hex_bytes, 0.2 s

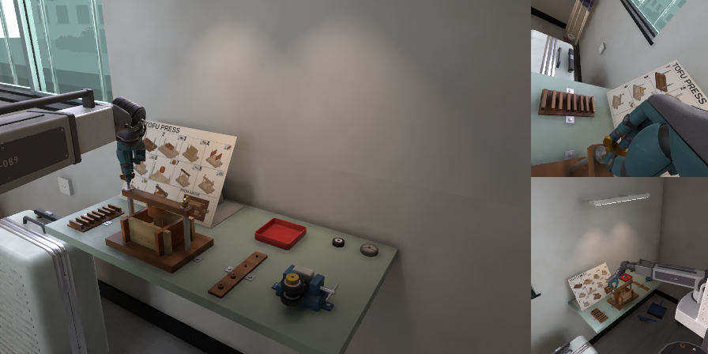R -384 406 1038, 0 100 0, -33 0 94, 9, tips 15 35 122, 24 60 122, 6 57 122, -8 28 64, -17 31 57. Base. Camera 597, 1 36 93, 100 -2 0

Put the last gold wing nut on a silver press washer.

7FD7FF80E800800800FFF800800800800800800800800800800800800800800800800800800
